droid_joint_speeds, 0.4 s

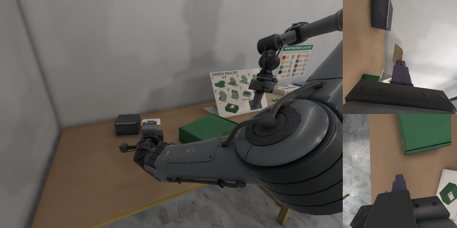R joints 74 46 -96 129 -69 -19 87, 324 -120 162, 3 24 -97, 99 -16 -1, 0. L joints 16 53 -47 73 9 41 -37, 580 327 151, 73 -68 0, 0 0 100, 0. Torso joints 508. Base. Camera 121 704 461, 62 -67 -41, -74 -67 -1

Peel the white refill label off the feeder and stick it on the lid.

[0.00, 0.00, 0.00, -0.01, 0.00, 0.01, -0.01, 1.00, 0.01, 0.00, 0.00, -0.01, -0.01, 0.00, 0.00, 1.00, 0.000, -0.147, -0.025, 0.009]
